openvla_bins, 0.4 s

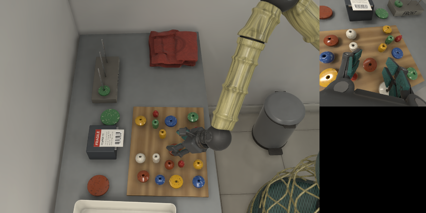R 71 139 1269, -52 17 84, 51 -72 46, 67. Base. Camera 1234, -1 -55 -84

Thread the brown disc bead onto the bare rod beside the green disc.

119 141 158 128 128 128 152 128 128 128
